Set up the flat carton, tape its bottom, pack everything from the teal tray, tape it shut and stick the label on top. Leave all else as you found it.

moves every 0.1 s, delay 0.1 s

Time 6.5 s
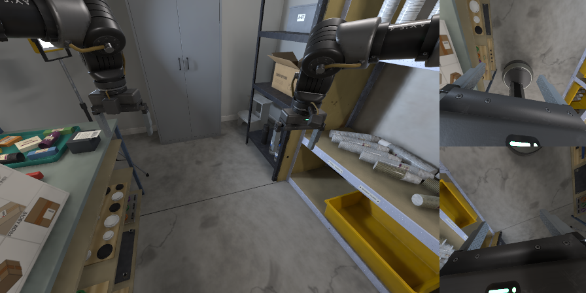C535 R556578359500600500400500491110e594497310 L431565359500600500600500509110e411493299 E495536

B569500500
B570500499
B571500499
B570500500
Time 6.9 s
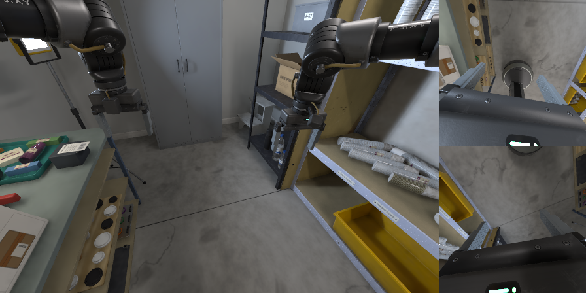C536 R556579358500600500400500491110e595497306 L431565359500600500600500509110e411492294 E495536

B568500500
B564500499
B561500499
B556500500
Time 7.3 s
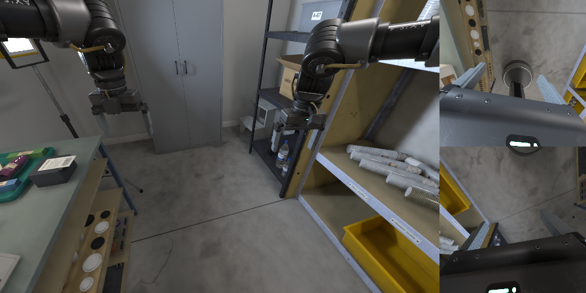C536 R556579358500600500400500491110e595497306 L431565359500600500600500509110e411492294 E495536

B548500500
B541500500
R500498497 B534500500
B525500500
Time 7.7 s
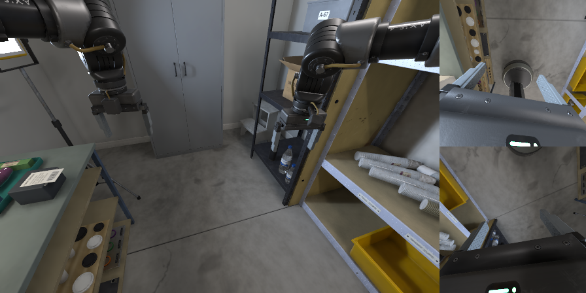C536 R556579358500600499400500491110e595497307 L431566359500600500600500509110e411492296 E495536

B516500499
hold
B503500502
B502500508
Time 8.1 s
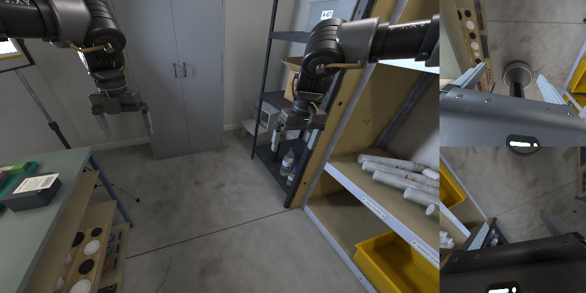C536 R556579358500600499400500491110e594497309 L431566359500600500600500509110e411492298 E495536

B505500516
B507500524
R498501502 L498501502 B510501532
B512501539
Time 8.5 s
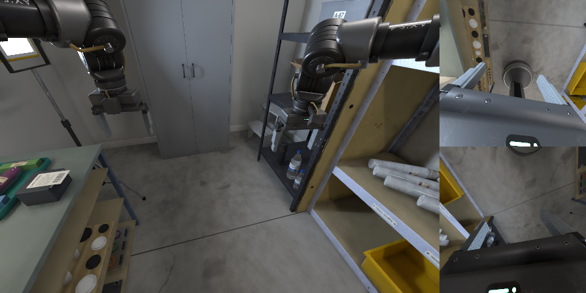C536 R556578358500600500400500491110e595497308 L431565359500600500600500509110e412492299 E495536

R498499500 L498500499 B514501544
B516501550
R499500500 B517501556
L499500500 B519501563
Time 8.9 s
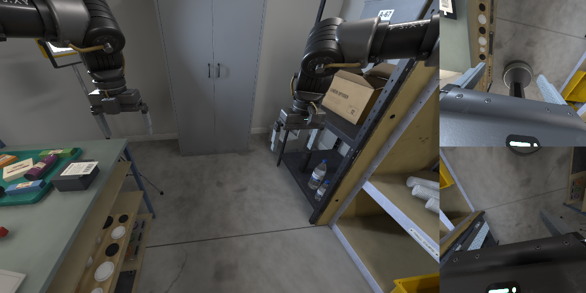C535 R556578359500600500400500491110e596497307 L430565359500600500600500509110e412492299 E495536

B521502568
B522502571
R498499500 B524502576
L498500500 B525502577
